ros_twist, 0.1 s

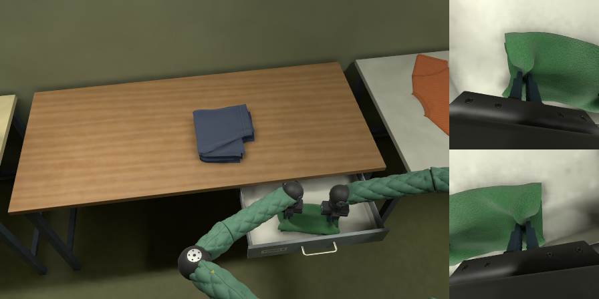R 711 -4 41, 0 0 -100, -22 -97 0, 9. L 753 184 42, 0 0 -100, -22 -97 0, 9. Base. Camera -48 547 1656, 60 -7 -80, -13 -99 -2

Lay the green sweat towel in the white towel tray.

right_twist: {linear: {x: -0.001, y: -0.003, z: -0.008}, angular: {x: 0.00, y: 0.00, z: 0.00}}
right_gripper: {position: 0.005}
left_twist: {linear: {x: 0.001, y: -0.001, z: -0.005}, angular: {x: 0.00, y: 0.00, z: 0.00}}
left_gripper: {position: 0.005}
cmd_vel: {linear: {x: 0.000, y: 0.000}, angular: {z: 0.00}}
